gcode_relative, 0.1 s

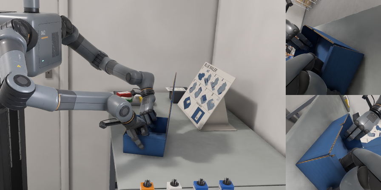R 559 -122 41, 44 -1 -90, 3 100 1, 7, tips 16 37 121, 25 61 123, 6 61 123, -14 44 56. L 565 121 38, 46 5 -89, 14 98 13, 3, tips 17 -38 123, 25 -60 123, 6 -56 122, -14 -43 56. Base. Camera 755 -1374 600, -15 95 -27, 98 17 5

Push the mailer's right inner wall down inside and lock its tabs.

T1 G91 G1 X0.2 Y-0.6 Z1.0 A-0.7 B-0.1 C-0.1 S0.0
T2 G91 G1 X0.0 Y0.0 Z0.0 A0.0 B0.0 C0.0 S0.0
M100 (base) 0.0 0.0 -0.1
